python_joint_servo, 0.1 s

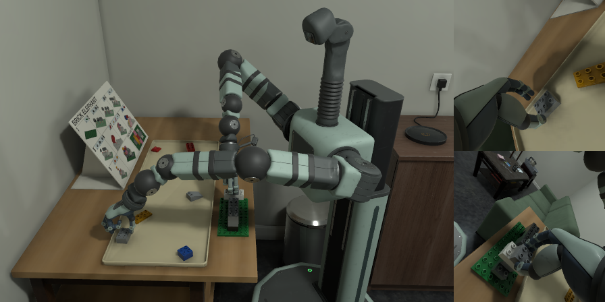R joints 140 40 54 139 28 -7 -58, 335 -50 861, -2 1 -100, 34 94 0, 26, tips 14 18 104, 20 56 105, 5 57 104, -8 37 47. L joints 108 -5 43 42 33 -24 -42, 697 10 826, 0 0 -100, -93 38 0, 42, tips 13 -12 105, 20 -66 105, 6 -66 105, -8 -33 55. Torso joints 572. Base. Camera 674 980 1586, -26 -84 -48, -96 29 0
right.servo_j([2.435, 0.706, 0.945, 2.432, 0.489, -0.118, -1.007])
right.gripper.move(0.026)
right.move_thumb(0.014, 0.018, 0.104)
right.move_index(0.020, 0.056, 0.105)
right.move_middle(0.005, 0.057, 0.104)
right.move_ring(-0.008, 0.037, 0.047)
left.servo_j([1.887, -0.094, 0.753, 0.730, 0.569, -0.417, -0.726])
left.gripper.move(0.042)
left.move_thumb(0.013, -0.012, 0.105)
left.move_index(0.020, -0.066, 0.105)
left.move_middle(0.006, -0.066, 0.105)
left.move_ring(-0.008, -0.033, 0.055)
torso.move(0.572)
base.move(0.000, 0.000, 0.000)

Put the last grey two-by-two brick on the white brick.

right.servo_j([2.431, 0.704, 0.941, 2.429, 0.491, -0.119, -1.010])
right.gripper.move(0.011)
right.move_thumb(0.014, 0.026, 0.103)
right.move_index(0.020, 0.052, 0.105)
right.move_middle(0.005, 0.053, 0.103)
left.servo_j([1.875, -0.097, 0.750, 0.728, 0.560, -0.411, -0.727])
left.move_thumb(0.012, -0.012, 0.104)
left.move_index(0.020, -0.067, 0.105)
